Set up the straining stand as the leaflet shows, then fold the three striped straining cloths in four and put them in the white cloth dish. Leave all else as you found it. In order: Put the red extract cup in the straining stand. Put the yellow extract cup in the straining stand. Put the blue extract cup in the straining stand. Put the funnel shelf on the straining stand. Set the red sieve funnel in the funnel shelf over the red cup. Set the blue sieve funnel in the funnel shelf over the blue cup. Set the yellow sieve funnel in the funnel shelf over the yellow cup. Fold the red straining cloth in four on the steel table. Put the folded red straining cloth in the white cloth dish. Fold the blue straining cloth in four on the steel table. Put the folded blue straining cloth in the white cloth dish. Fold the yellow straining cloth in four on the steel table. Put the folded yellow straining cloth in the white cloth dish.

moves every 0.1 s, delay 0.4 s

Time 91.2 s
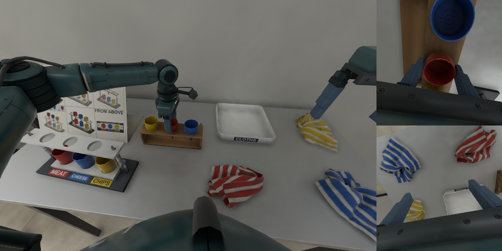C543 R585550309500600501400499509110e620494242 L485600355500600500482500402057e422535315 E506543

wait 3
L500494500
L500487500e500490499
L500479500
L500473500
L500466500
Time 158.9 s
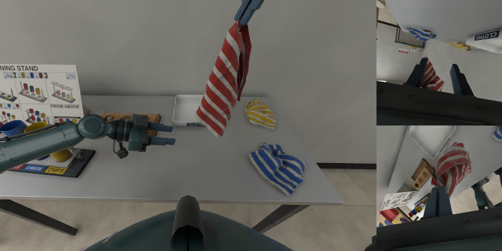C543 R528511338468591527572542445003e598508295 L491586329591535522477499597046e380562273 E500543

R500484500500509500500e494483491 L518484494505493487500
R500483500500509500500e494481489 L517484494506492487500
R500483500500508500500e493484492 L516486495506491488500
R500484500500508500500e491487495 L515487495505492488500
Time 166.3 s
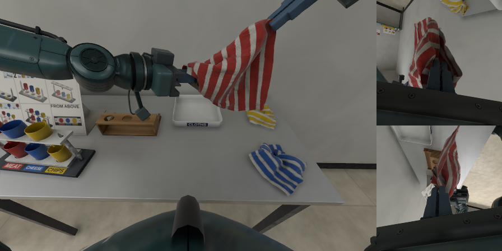C543 R543514336434572519514537408003e620519280 L509538335584529546452500588002e400495279 E500543

R494535496490504513500 L492474501494504513500e504498503
R494533496491504512500 L492475501495504513500e506501508
R495531497492504511500 L492476502495503512500e508501510
R495528497492503510500 L493478501495503510500e510500510
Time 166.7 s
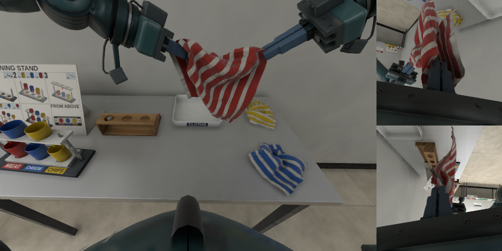C543 R543528334421559515501526404003e627530273 L504527336578549538456499590002e403486270 E500543

R496523497493503509500 L495483500496503508500e510500510
R497519498495503507500 L495485500497502507500e509501510
R498515498496502505500 L496488500497502506500e508502509
R498512499497501504500 L497491500498502504500e506501507
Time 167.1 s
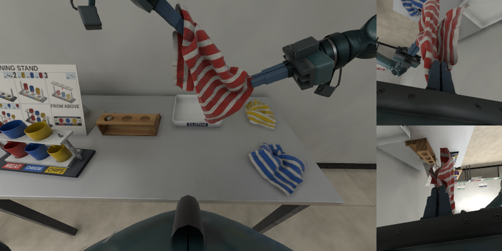C543 R540543333412546513491512401003e631539267 L501515337569566530461499592002e405486273 E500543

R499507500498501503500 L498495501499501503500e504501505
hold
hold
hold
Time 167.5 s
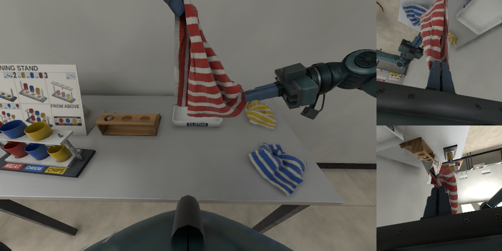C543 R539551332408536513487502401003e632542263 L498508337562575524464500593002e409486277 E500543

hold
hold
L500500501
hold
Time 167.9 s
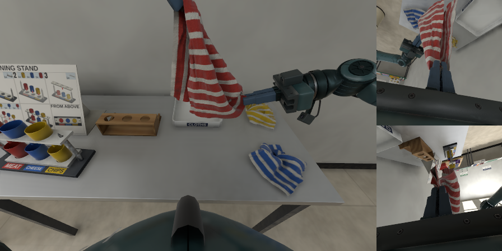C543 R539553332407534513486500401003e632543263 L498507337560577522465500594002e410486278 E500543

hold
hold
hold
hold
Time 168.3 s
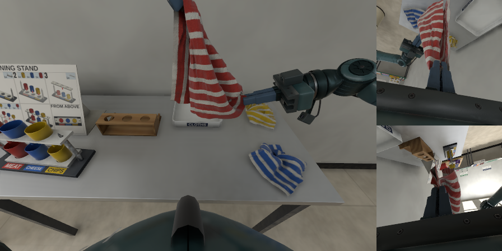C543 R539553332407534513486500401003e632543263 L498507337560577522465500594002e410486278 E500543

R500500500500500500527
hold
hold
L499500500
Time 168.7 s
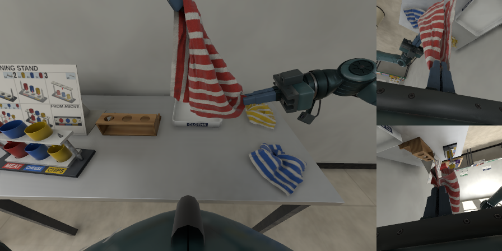C543 R539553332407534513486500401003e632543263 L498507337560577522465500594002e410486278 E500543

hold
L500500500
R500500500500500500515
hold
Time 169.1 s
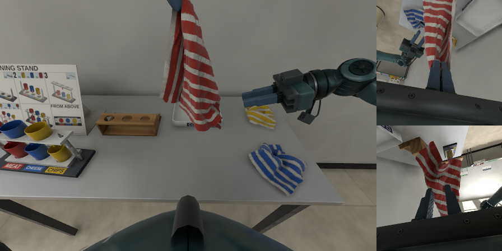C543 R539553332407534513486500401027e632543263 L498507337560577522465500594002e410486278 E500543

hold
hold
R501501499
R504504499500500501500
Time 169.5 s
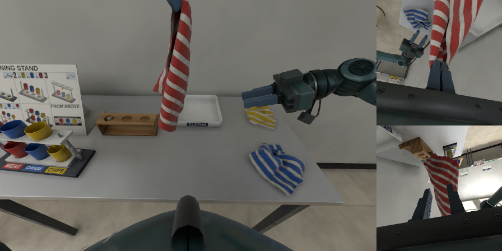C543 R539553332407534513486500401034e632543263 L498507337560577522465500594002e410486278 E500543

R507507498500500503500
R511510498501500504500
R514513497501500504500
R516515497501500505500
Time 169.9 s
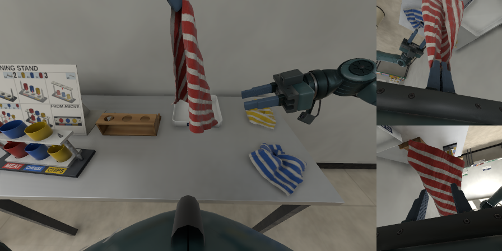C543 R539553332407534513486500401045e632543263 L498507337560577522465500594002e410486278 E500543

R515514497501500505500
R514513497500500504500
R511511498500499503500
R508508499500500503500
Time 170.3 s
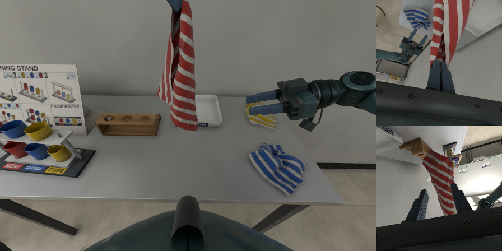C543 R543558331405529514486500401045e634545258 L498507337560577522465500594002e410486278 E500543

R505505499500500502500
R503503499
hold
R500500500
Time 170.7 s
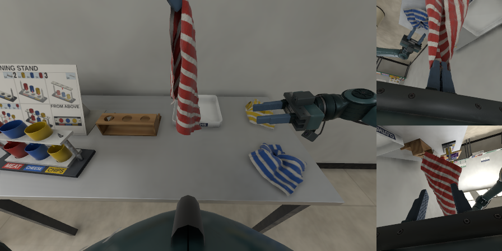C543 R549563330404523513486500401045e635546254 L498507337560577522465500594002e410486278 E500543

hold
hold
hold
hold
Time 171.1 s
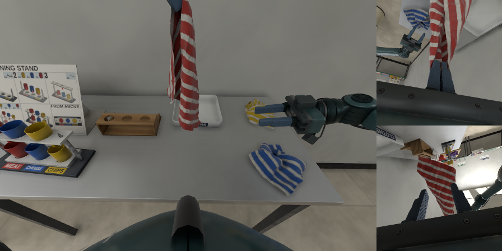C543 R551565329403521513486500401045e635546254 L498507337560577522465500594002e410486278 E500543

hold
hold
hold
hold
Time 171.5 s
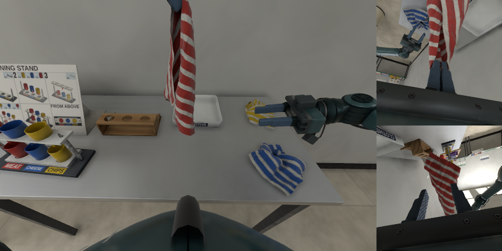C543 R551565329403521513486500401045e635546254 L498507337560577522465500594002e410486278 E500543

hold
hold
hold
hold
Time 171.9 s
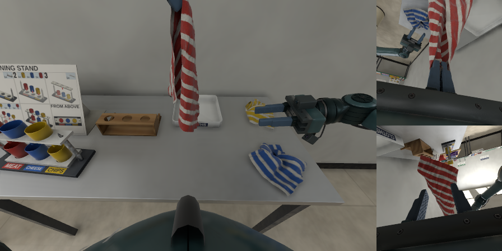C543 R551565329403521513486500401045e635546254 L498507337560577522465500594002e410486278 E500543

hold
hold
hold
hold
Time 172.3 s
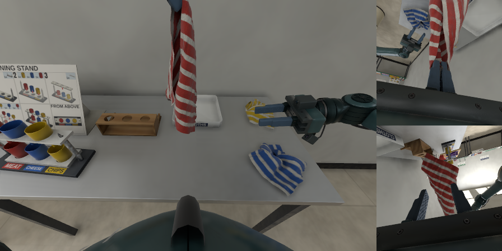C543 R551565329403521513486500401045e635546254 L498507337560577522465500594002e410486278 E500543

hold
hold
hold
hold
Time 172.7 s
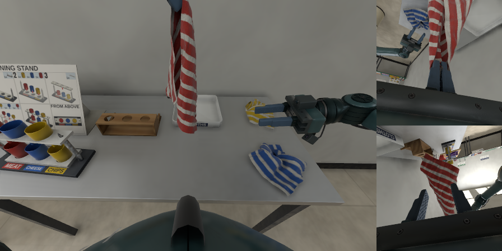C543 R551565329403521513486500401045e635546254 L498507337560577522465500594002e410486278 E500543

hold
hold
hold
hold
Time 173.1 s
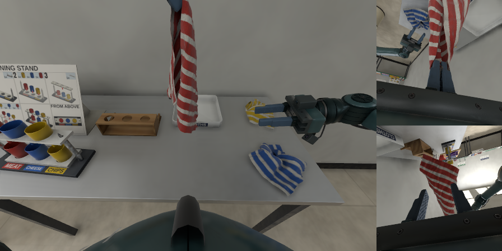C543 R551565329403521513486500401045e635546254 L498507337560577522465500594002e410486278 E500543

hold
hold
hold
hold
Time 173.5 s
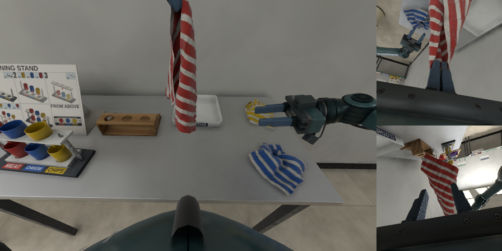C543 R551565329403521513486500401045e635546254 L498507337560577522465500594002e410486278 E500543

hold
hold
hold
hold
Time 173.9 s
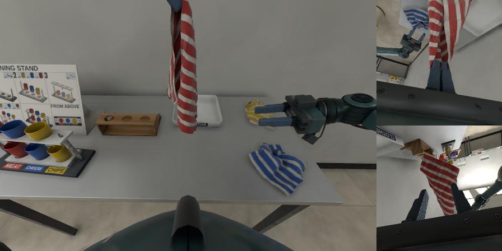C543 R551565329403521513486500401045e635546254 L498507337560577522465500594002e410486278 E500543

hold
hold
hold
hold
hold
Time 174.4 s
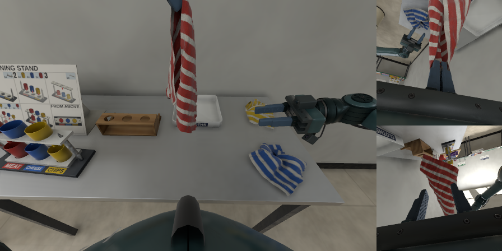C543 R551565329403521513486500401045e635546254 L498507337560577522465500594002e410486278 E500543

R499500500 L500500500500498500500
R498500500500501500500 L500500501500496500500e499501500
R498500499 L501500502500493500500e498501500
R498501499500501501500 L501500502500491500500
R497501500500502501500 L501500502500489500500
R496500500500502500500 L502500503500486500500
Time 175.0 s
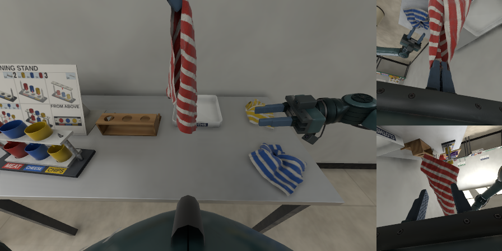C543 R551565329403521513486500401045e635546254 L498507337560577523464500593002e410486278 E500543

R496500499500502500500 L501500503500485500500
R496500499501502501500 L501499503500485500500e505494494
R496501499500502501500 L501500503500485500500
R496500500500503500500 L501500503500484500500
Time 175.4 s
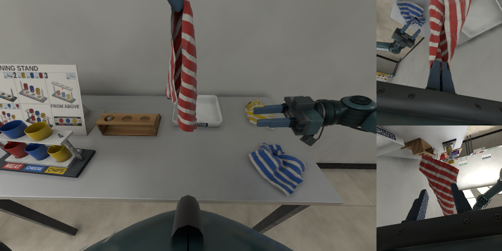C543 R550565329403520516484500401045e635546253 L498507338556577531452500588002e411485277 E500543

R496500499 L501500503501484500500
R496500499500502500500 L501500502501485500500e511491494
R495501500500502501500 L501500503500485500500e510494498
R495501500500502501500 L501500503499484500500e511495500
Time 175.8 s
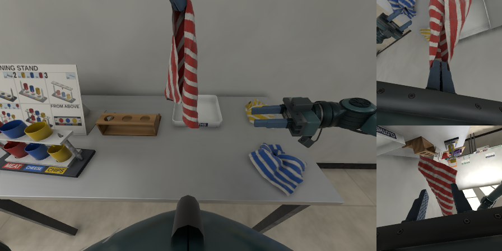C543 R548565329404519519481500402045e635546252 L499507340547577543433500574002e413481273 E500543

R496500500500502500500 L500500502500485500500e511496500
R496500499500502500500 L500500502500485500500
R496500499500503501500 L501500502500484500500e514494499
R496501499 L501500502500484500500
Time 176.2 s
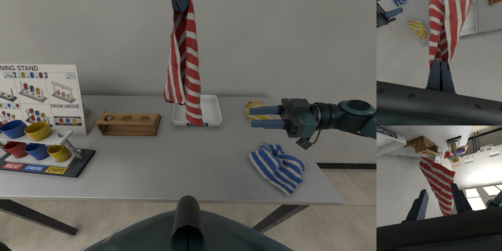C543 R546565329404519522478500403045e635546252 L499507341536576554417500556002e418477271 E500543

R496501499500502500500 L501500502500485500500e514496500
R496501500501502500500 L500500501500486500500e513499503
R497500500500502500500 L500500501500487500500
R497500500500502500500 L500500501500489500500e512498502
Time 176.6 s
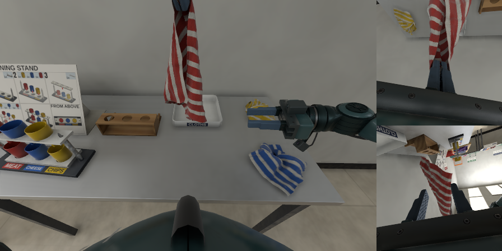C543 R544565328405518525474500403045e636546251 L499506342522577560406500535002e424475270 E500543

R498500499 L500500501500490500500
R498500499500501501500 L500501501500492500500
R499500500 L500500501500494500500
R499500500500501500500 L500500500500496500500
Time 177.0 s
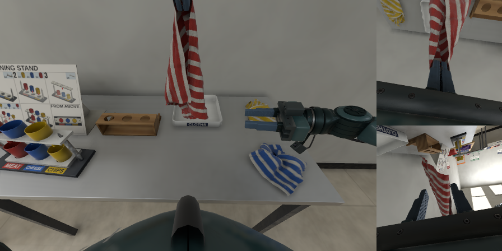C543 R542566328406518528471500404045e636546251 L499506343509577564401500514002e430474271 E500543

L500500500500498500500
hold
hold
hold
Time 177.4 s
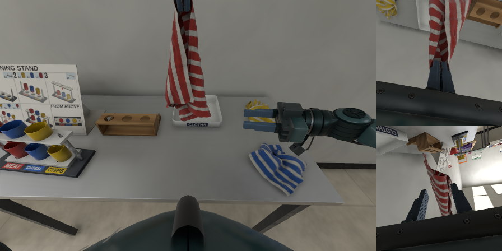C543 R541566328406517530470500405045e636546250 L499507343501577564400500501002e434473271 E500543

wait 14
R496496500500501500500
R493491500501502501495
R489485500501503502500
R485481500501505503494
R481476500501506503500e499504504
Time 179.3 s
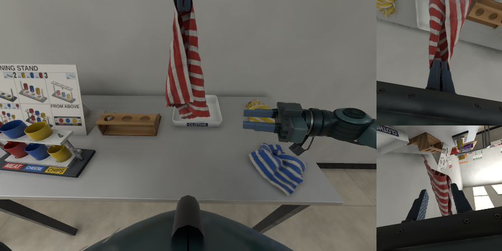C543 R541566328406518530469500405045e636546250 L499507343500577564400500499002e435473271 E500543

R478472500502507503494e498502509
R478473499502507503500
R481475500501506503500
R483478500501505503494
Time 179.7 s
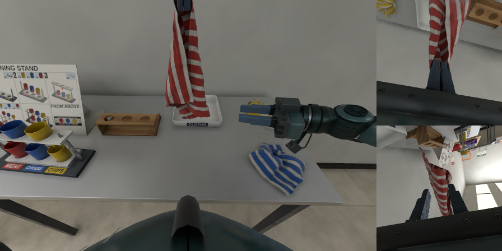C543 R536560328408515535464500407035e636546251 L499507343499577564400500499002e435473271 E500543

R488485500501504502500
R493491499e498487506
R493492498500501502500e498488505
R492492498e497479506 Le501499500
